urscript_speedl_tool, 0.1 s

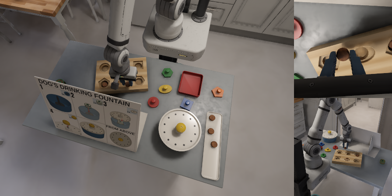R -126 673 341, 1 100 0, -99 1 15, 27. Base. Camera 761, -4 93 36, 100 5 0

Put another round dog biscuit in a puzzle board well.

speedl(in_tool([-0.076, 0.129, 0.042, 0.00, 0.00, 0.00]), a=5)
rq_move(197)
set_base([0.000, 0.000, 0.00])
